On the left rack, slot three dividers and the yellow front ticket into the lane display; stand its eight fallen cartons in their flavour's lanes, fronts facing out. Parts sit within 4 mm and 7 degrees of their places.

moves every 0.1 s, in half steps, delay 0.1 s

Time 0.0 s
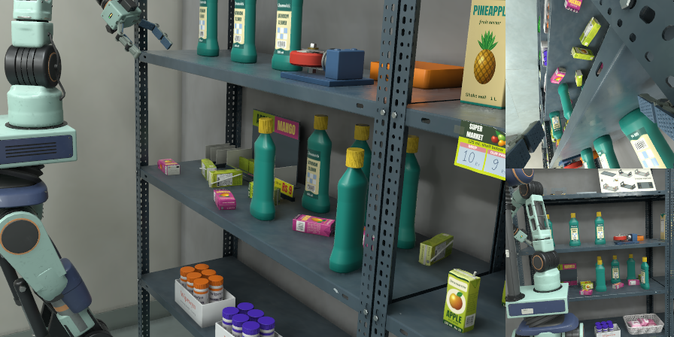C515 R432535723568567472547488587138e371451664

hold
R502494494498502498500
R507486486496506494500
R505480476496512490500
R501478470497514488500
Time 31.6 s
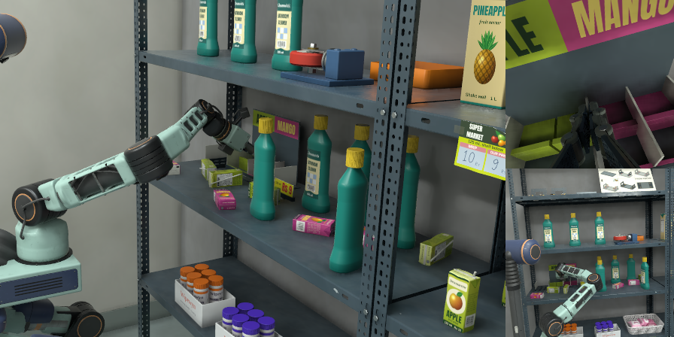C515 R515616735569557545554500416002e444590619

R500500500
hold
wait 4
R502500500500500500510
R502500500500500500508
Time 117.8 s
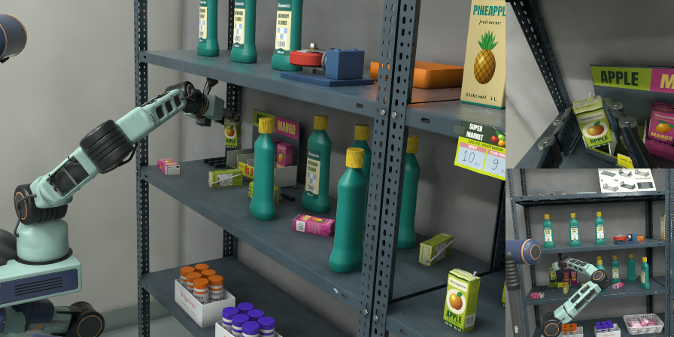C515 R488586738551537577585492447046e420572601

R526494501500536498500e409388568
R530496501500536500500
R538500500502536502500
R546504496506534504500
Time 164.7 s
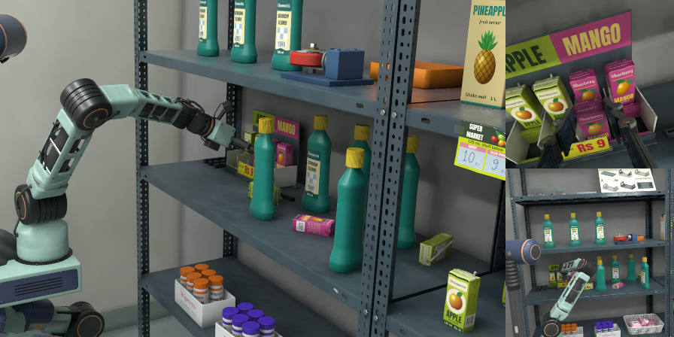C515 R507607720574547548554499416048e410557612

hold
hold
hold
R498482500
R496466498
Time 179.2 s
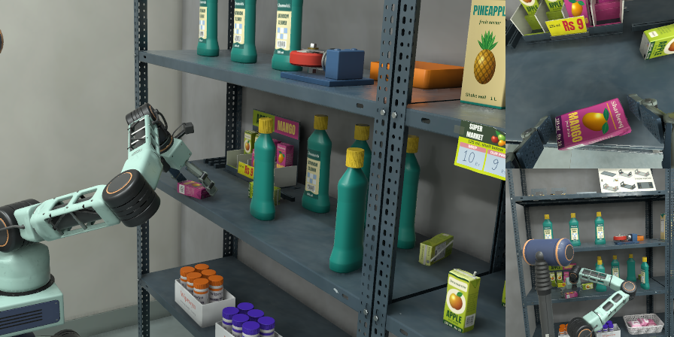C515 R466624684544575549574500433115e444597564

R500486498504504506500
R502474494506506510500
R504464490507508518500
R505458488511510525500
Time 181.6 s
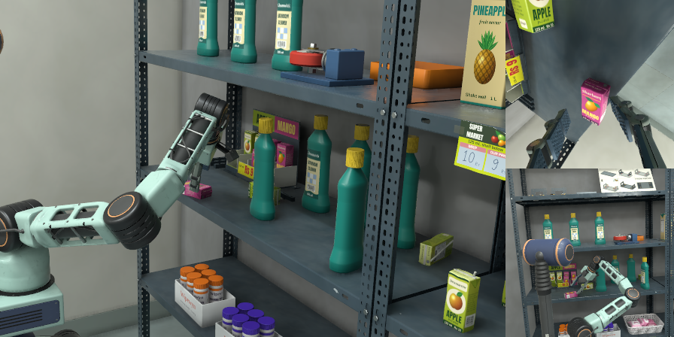C515 R470613672483574566462556427066e445608560

R510498504499516530500
R514496507497516530500e511500519
R516494509495514526500
R515494511493512522500
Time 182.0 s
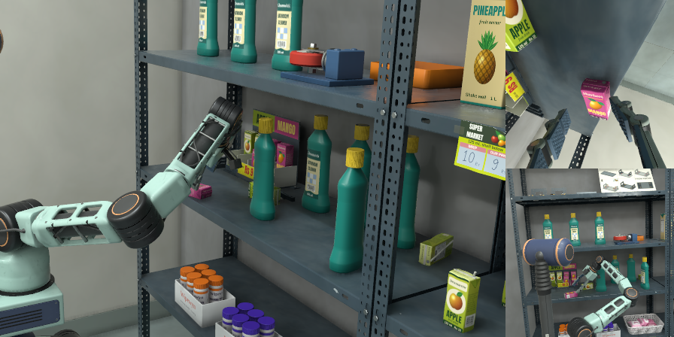C515 R473612673475571566445545430066e447607563

R512494511493508516500
R510496508496504510500
hold
R500498500500502500500
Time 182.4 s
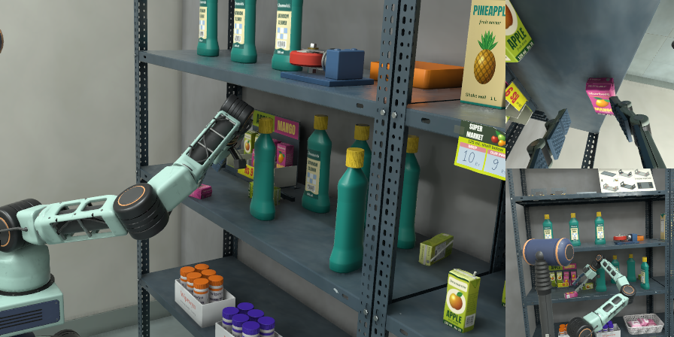C515 R474611675472571564439538431066e448604568

R500500500
hold
hold
R492504498496500502500
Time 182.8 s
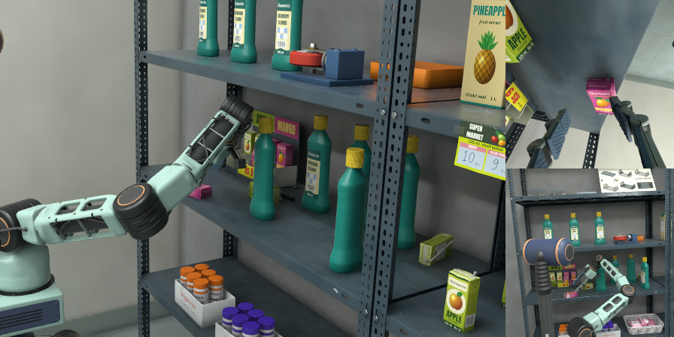C515 R474611675473571565438538431066e448604567

R484508495490500506500
R480516497482500507500
R482526501476500509500
R490532508470500509500e510474547
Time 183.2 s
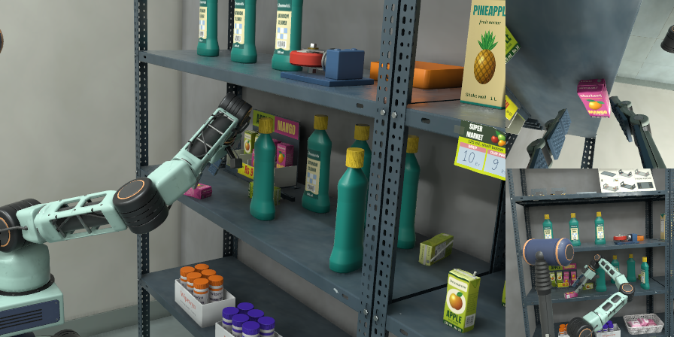C515 R471615674469577555436526427066e448600570

R498532510468500506500e513472559
R504528506470500505500e511474559
R510522498472498505500
R512516495480498505500
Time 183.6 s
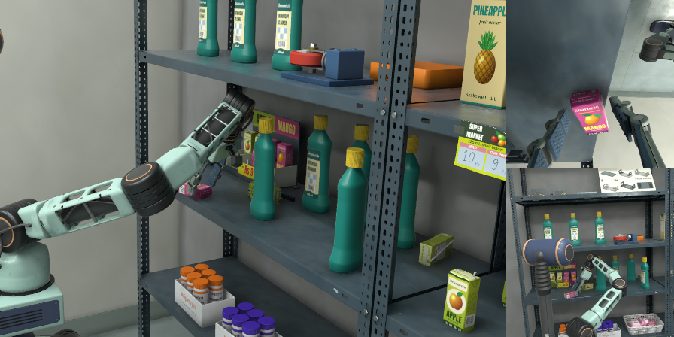C515 R472621675464587535436504423066e451595582

R508508496488498503500
R504504496
hold
hold
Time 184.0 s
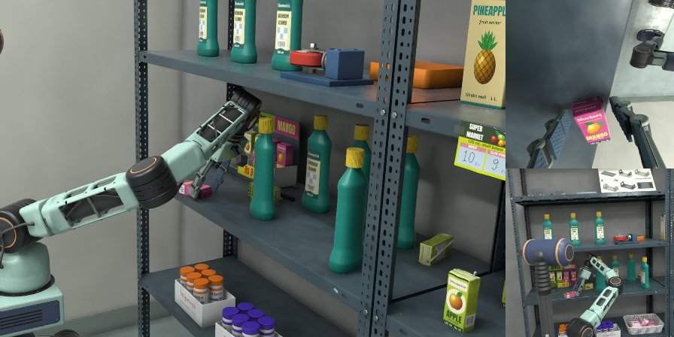C515 R473622675463588531437501423066e451594586

R500500500500500500476
hold
hold
hold
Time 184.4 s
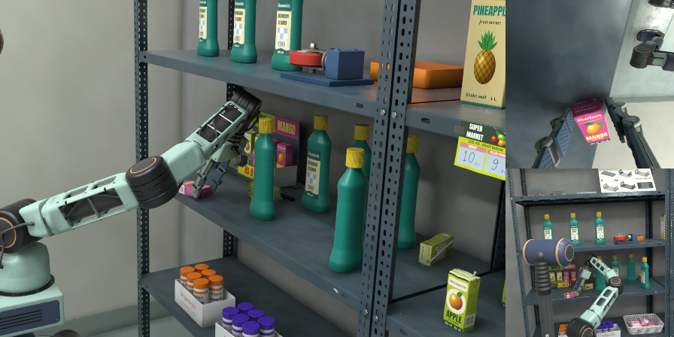C515 R473622675463588531437501423046e451594586

hold
hold
R498494502502502498500
R496486502506502498500
R490484504514502499500
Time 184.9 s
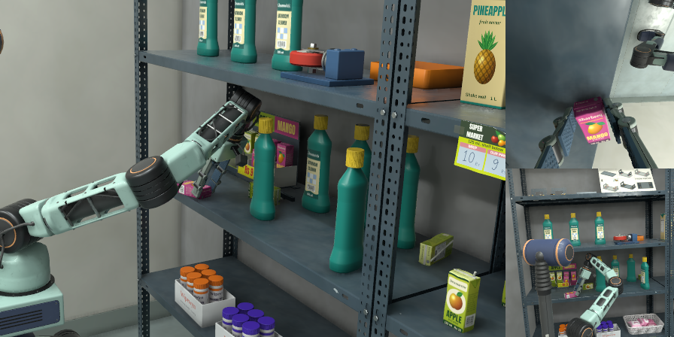C515 R472620675464587533436503423045e451594585

R484486505522504497500
R482484507528504495500
R484482507532502492500e491536435
R492484508531500483500e489536439
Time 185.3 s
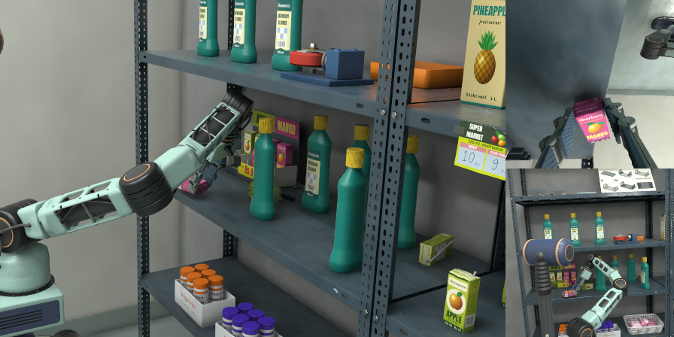C515 R469618676468582548435517426045e449599573

R498484506525498475500e486524451
R504486506518496469500
R508488504512494467500
R512488505508492464500
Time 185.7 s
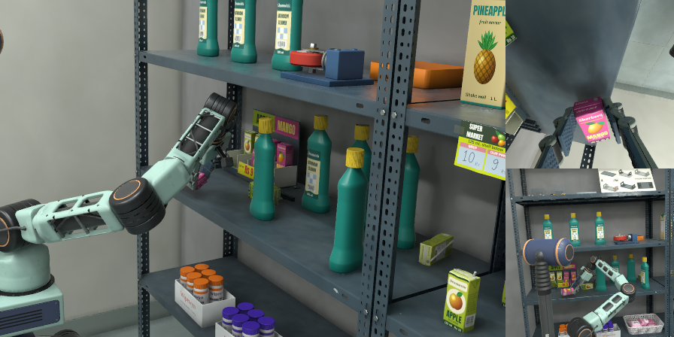C515 R469615678483578561442542430045e445601564

R516486507504490464500
R518484509502490466500e496490500
R518482509500490466500e498488504
R520482509498490464500e496484504
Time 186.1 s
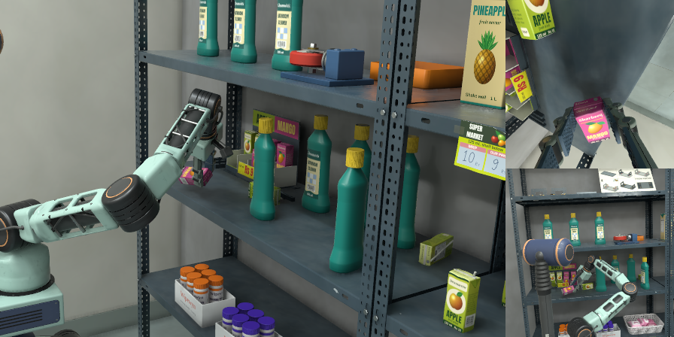C515 R473612680501578562463558427045e444598563

R523480511496490464500e496478508
R525480511494488466500e495476512
R523480513494488466500e495478512
R525480513494490466500e495480512
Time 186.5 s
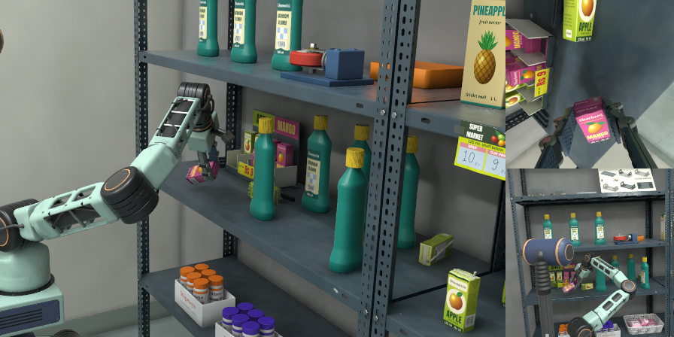C515 R478608682517579559486562422045e443593565

R527480513492490466500e497480512
R527482513492488466500
R527482513492488466500
R529482513490490465500
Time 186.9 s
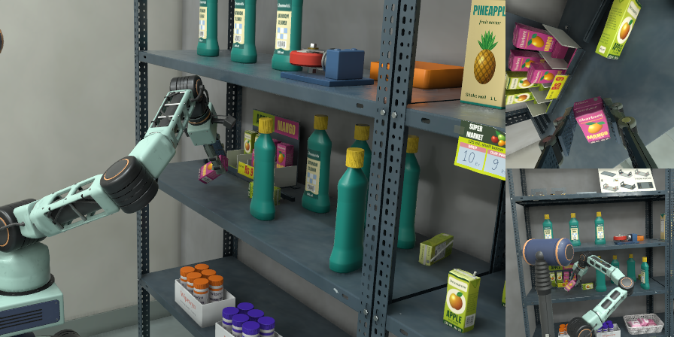C515 R483604685530576557507558419045e442589568

R529480515490490465500
R529482515490490465500
R531482516490490465500e497486514
R531482516488490465500e499488516
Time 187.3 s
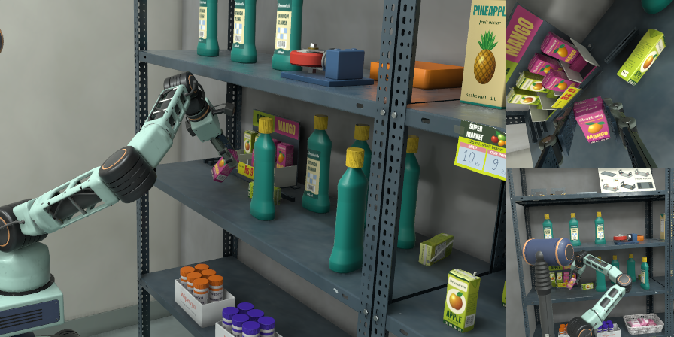C515 R491600689547570554529545416045e441585571

R531482518488490465500e497486514
R531482518488492465500e497484514
R533482520488492465500e497486516
R537484522486492467500e499486520
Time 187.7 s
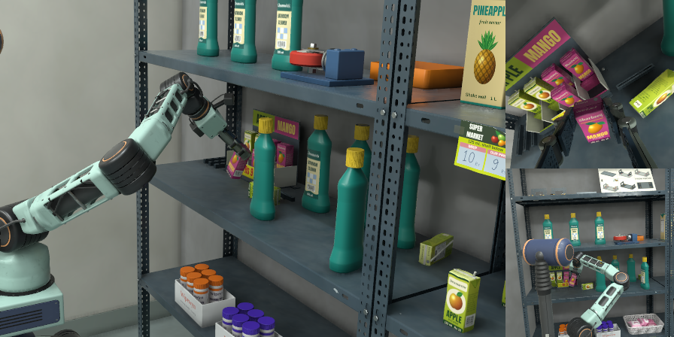C515 R497597692559562551543529415045e441581574

R541486526486494467500e503488524
R545492530487494471500
R544496534491494476500
R540500534493496482500
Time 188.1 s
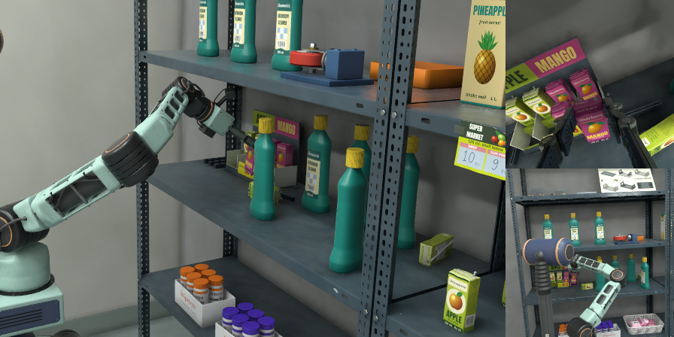C515 R506594699570553549552510415045e442579581

R536504532495498488500
R531506526496500492500
R523506519496500494500e511508523
R512502511
